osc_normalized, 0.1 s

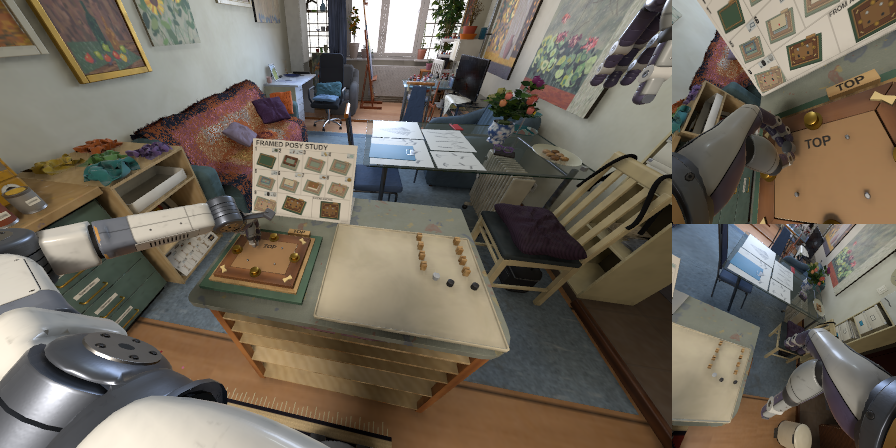R 591 -161 543, 0 0 -100, 100 0 0, 96, tips 15 -12 123, 21 106 124, 4 106 125, -13 107 122, -28 104 102. L 490 502 65, 0 0 -100, -84 -55 0, 13, tips 14 -31 124, 24 -59 125, 6 -60 125, -11 -43 56, -22 -42 51. Base. Head 25 41. Camera 126 35 598, 68 32 -66, 42 -91 0

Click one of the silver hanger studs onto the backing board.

[0.000, 0.000, 0.000, 0.000, 0.000, 0.000, -1.00, 0.000, 0.000, 0.000, 0.000, 0.000, 0.000, 0.000, 0.000, 0.000, 0.000, 0.000, 0.000, 0.000, 0.000, 0.000, -0.007, -0.006, 0.000, 0.000, 0.000, 0.000, 1.00, 0.000, 0.000, 0.000, 0.000, 0.000, 0.000, 0.000, 0.000, 0.000, 0.000, 0.000, 0.000, 0.000, 0.000, 0.000, 0.000, 0.000, 0.000, 0.000, 0.000]
